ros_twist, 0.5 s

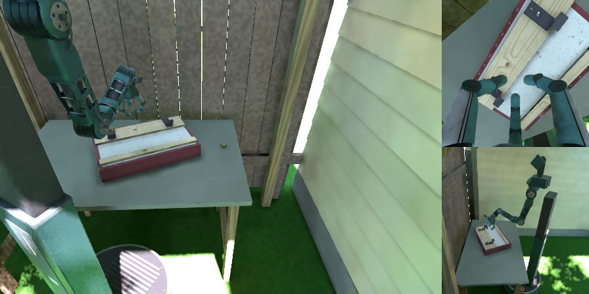R 463 166 217, 19 7 -98, -48 -86 -16, 36, tips 0 -26 153, 23 13 152, -23 13 152. Base. Camera -319 -678 819, 73 35 -59, 46 -89 5

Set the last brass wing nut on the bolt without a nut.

twist: {linear: {x: 0.104, y: -0.183, z: 0.103}, angular: {x: 0.06, y: -0.14, z: -0.40}}
gripper: {position: 0.036}
thumb: {thumb_x: 0.000, thumb_y: 0.000, thumb_z: 0.000}
index: {index_x: 0.000, index_y: 0.000, index_z: 0.000}
middle: {middle_x: 0.000, middle_y: 0.000, middle_z: 0.000}
cmd_vel: {linear: {x: 0.000, y: 0.000}, angular: {z: 0.000}}
